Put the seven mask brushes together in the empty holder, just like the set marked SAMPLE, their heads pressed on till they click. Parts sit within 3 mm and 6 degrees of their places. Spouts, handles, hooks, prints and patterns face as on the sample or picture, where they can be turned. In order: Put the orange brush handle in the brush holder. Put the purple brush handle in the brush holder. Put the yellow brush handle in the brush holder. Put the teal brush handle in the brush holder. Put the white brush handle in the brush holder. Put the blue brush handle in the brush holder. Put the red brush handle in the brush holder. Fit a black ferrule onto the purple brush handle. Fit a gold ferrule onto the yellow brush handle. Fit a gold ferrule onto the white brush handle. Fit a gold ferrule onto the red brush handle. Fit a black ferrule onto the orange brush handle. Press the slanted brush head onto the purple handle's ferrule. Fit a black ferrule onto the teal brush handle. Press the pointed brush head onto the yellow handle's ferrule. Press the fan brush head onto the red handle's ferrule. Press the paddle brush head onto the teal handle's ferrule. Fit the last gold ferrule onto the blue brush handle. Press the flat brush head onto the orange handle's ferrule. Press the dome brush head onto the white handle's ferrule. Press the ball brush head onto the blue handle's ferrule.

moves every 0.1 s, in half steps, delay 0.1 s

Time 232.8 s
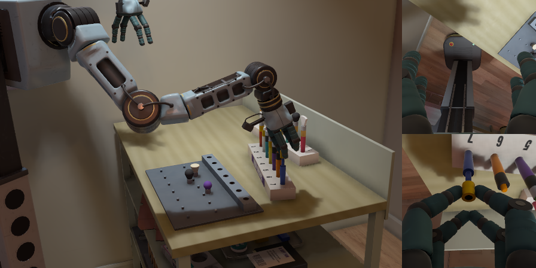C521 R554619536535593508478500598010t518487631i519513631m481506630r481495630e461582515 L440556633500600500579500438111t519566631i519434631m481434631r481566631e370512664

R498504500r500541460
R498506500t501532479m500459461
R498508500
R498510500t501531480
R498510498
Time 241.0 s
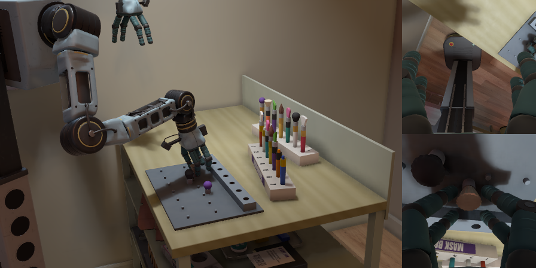C521 R493645569522597510456500590026t518480631i519522631m481522631r481478631e424595512 L440556633500600500579500438111t519566631i519434631m481434631r481566631e371512664

Rt500506500i500495500r500505500
Rt500506500i500495500m500495500r500505500
Rt500506500i500495500m500495500r500505500
Rt500501500i500501500r500505500
Ri500500499m500495500r500505500
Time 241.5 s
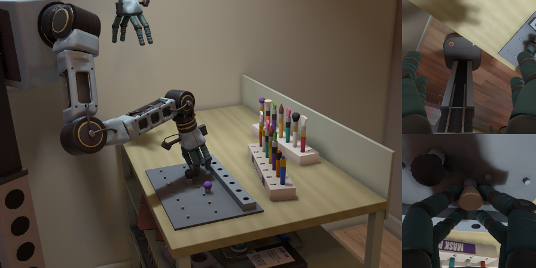C521 R493644569522597510456500590014t518487632i519517631m481515631r481485631e424595512 L440556633500600500579500438111t519566631i519434631m481434631r481566631e371512664

Rt500499499i500500499m500495500r500505500
Rr500505500
Rm500495500r500505500
Rm500495500r500505500
Rm500495500
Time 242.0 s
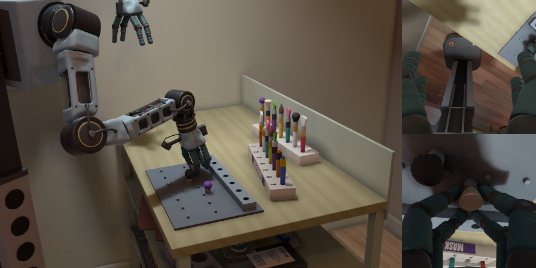C521 R493644569522597510456500590016t518486631i519518631m481509631r481492631e424595512 L440556633500600500579500438111t519566631i519434631m481434631r481566631e371512664

Rt500503499i500497499m500498499r500503499
Rt500506498i500491497m500493496r500508496
Rt500507498i500489497m500491495r500510495
Rt500505498i500492497m500493496r500507496
R498496500i500492498m500493497r500507497
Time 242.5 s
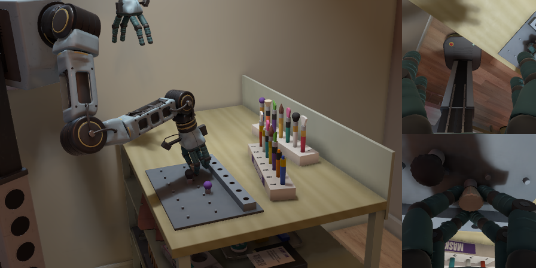C521 R493644569522597510456500590012t518488631i519516631m481507630r481495631e424595512 L440556633500600500579500438111t519566631i519434631m481434631r481566631e371512664

R498492500t500505498
R498474500m500492497r500508496
R500454498i500491497
R508436495t500506498m500492496
R523424491502502500500r500509496
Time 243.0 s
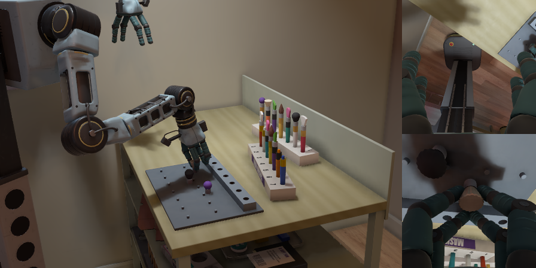C521 R493640569522597510456500590012t518488631i519516631m481507631r481495630e424595512 L440556633500600500579500438111t519566631i519434631m481434631r481566631e371512664

R552424480t500507497i500489496m500490495r500510495
R579430471500504500500i500487495m500489494r500511494e568496515
R601436465500506500500t500508497m500488494r500512494e580492517
R608438462i500486495e587486519
R612438459500506500500m500488494r500513494e589480518
